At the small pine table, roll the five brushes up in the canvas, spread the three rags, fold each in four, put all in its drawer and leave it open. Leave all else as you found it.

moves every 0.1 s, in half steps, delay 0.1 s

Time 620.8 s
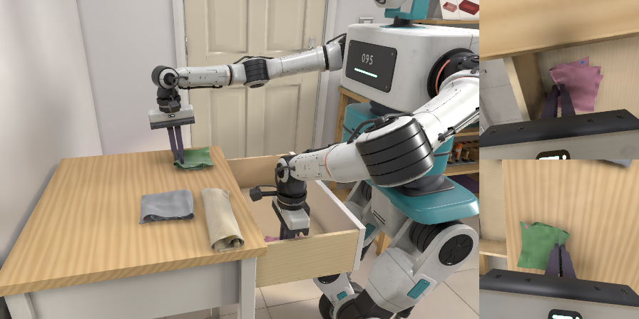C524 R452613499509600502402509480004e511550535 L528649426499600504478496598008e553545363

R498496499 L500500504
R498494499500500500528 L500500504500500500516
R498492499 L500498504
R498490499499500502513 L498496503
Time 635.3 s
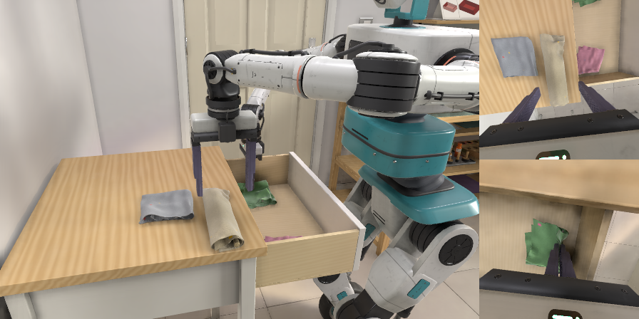C524 R508648519501600496478504598004e536551585 L490593418500600500598500522099e547523370

R499508502502500501500
hold
hold
hold
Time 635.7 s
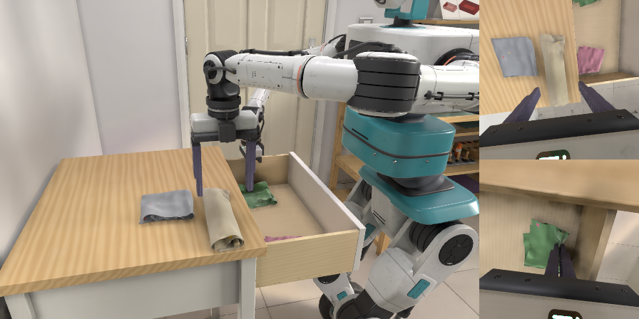C524 R508649519500600497478503598004e535551584 L490593418500600500598500522099e547523370

R501500498500500500514
R501500498500500500516
R502500497
R502500497500500500518
R500498496
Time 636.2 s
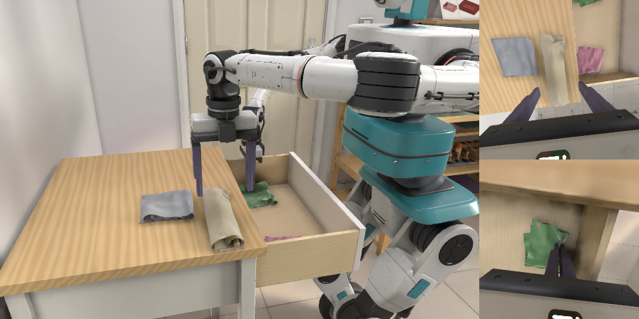C524 R508649518500600497478503598010e535552584 L490593418500600500598500522099e547523370

R499494497
R498490499
R499488502
R499484502
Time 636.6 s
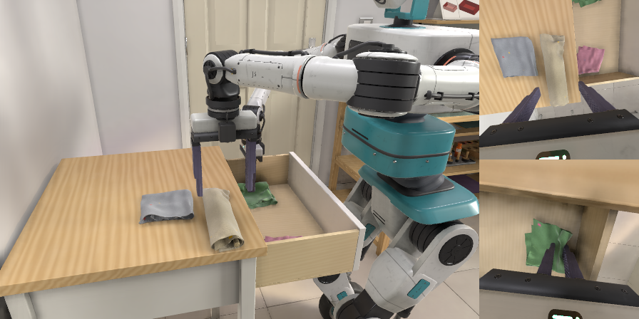C524 R508648518500600497478503598022e535551584 L490593418500600500598500522099e547523370

R500482500
R500478500501500498505
R501476503
R499476502
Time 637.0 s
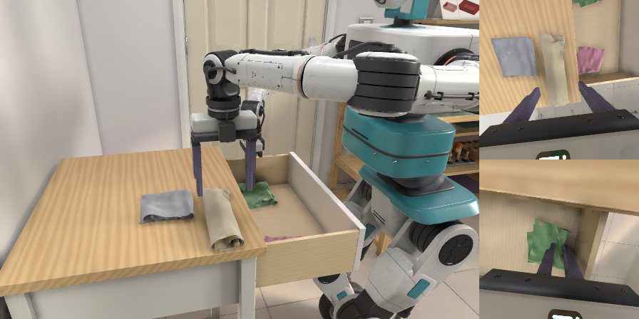C524 R508644518501600497478503598022e535550585 L490593418500600500598500522099e547523370

R500474500e500484504
R501466494e498484503
R500458488500500500503e496486500
R501450482e492484498
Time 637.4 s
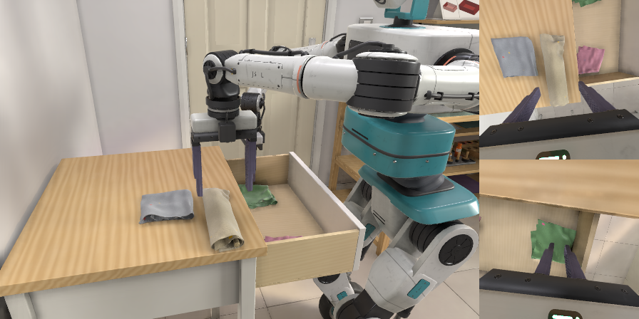C524 R508636518501600497478503598030e536547586 L490593418500600500598500522099e547523370

R501444475500500500504
R501444471
R500450472
R501462479
